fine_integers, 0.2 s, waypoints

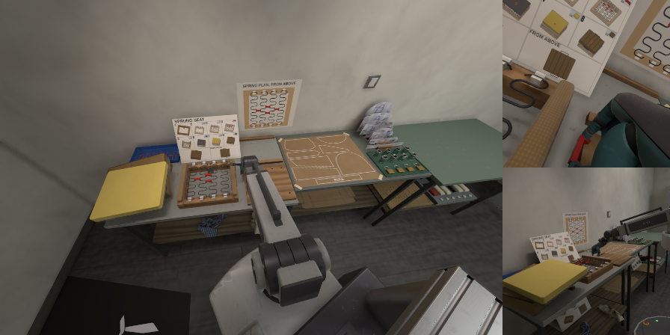R 638 -175 854, 11 18 -98, 84 -54 -1, 14, tips 15 22 122, 15 70 123, 7 32 74, -8 28 68, -17 30 59. Base. Camera 20 130 1683, 55 -34 -76, -52 -85 0
63774,-17498,85439,-26536,-14447,-2796,1370,1488,2209,12181,1499,6969,12295,671,3188,7379,-811,2820,6781,-1655,2969,5859,0,0,0

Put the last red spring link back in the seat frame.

62168,-20933,86177,-26230,-14951,-2746,28,1616,3859,11781,1724,5445,12013,665,3179,7205,-813,2834,6418,-1632,3024,5839,9,-27,1
